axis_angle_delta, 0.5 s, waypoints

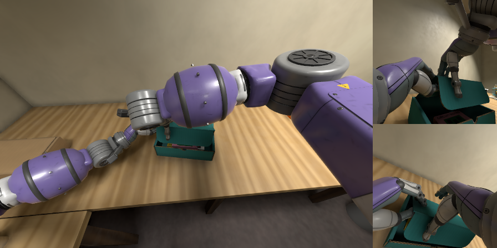R 489 46 138, 15 -7 -99, 93 -33 17, 96, tips 13 -13 122, 21 104 125, 4 104 125, -12 105 122. L 490 87 131, 25 -90 -35, -72 7 -69, 1, tips 15 -41 123, 20 -56 124, 5 -59 124, -12 -61 120. Base. Head 0 46. Camera 162 0 477, 69 0 -72, 0 -100 0

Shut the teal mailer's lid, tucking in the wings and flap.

right position: 0.1 -0.1 -0.2; rotation: -0.42 -0.88 -0.22 1.5; gripper: 8.3; thumb: 0.3 1.1 0.3; index: 0.0 0.0 0.0; middle: 0.0 0.0 0.0; ring: 0.0 0.0 0.0
left position: -0.2 0.0 -0.2; rotation: -0.27 0.96 -0.08 0.1; gripper: 0.0; thumb: 1.4 -3.8 -2.5; index: 0.0 1.6 -0.7; middle: 0.0 1.0 -0.5; ring: 0.1 0.7 -0.3
base: 0.0 0.0 0.0
head: 0.1 0.0
